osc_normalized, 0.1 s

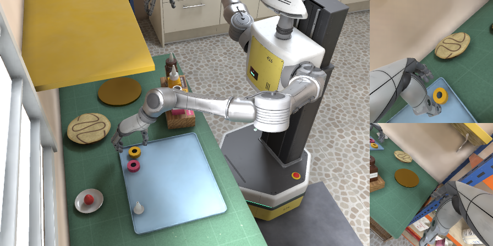R 407 -419 1064, 0 0 -100, 100 0 0, 104, tips 9 -10 133, 25 112 135, 7 113 135, -11 113 131. L 766 119 883, 0 0 -100, -95 30 0, 67, tips 12 -9 134, 25 -92 135, 7 -93 135, -11 -93 131. Base. Camera 960 938 1815, -31 -63 -71, -90 44 0

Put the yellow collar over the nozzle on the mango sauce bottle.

[0.000, 0.000, 0.000, 0.000, 0.000, 0.000, -1.00, 0.000, 0.000, 0.000, 0.000, 0.000, 0.000, 0.000, 0.000, 0.000, 0.000, 0.000, 0.000, 0.000, 0.004, -0.049, 0.000, 0.000, 0.000, -0.11, 0.000, -0.007, 0.000, 0.000, 0.000, 0.000, 0.000, 0.000, 0.000, 0.000, 0.000, 0.000, 0.000, 0.000, 0.000]
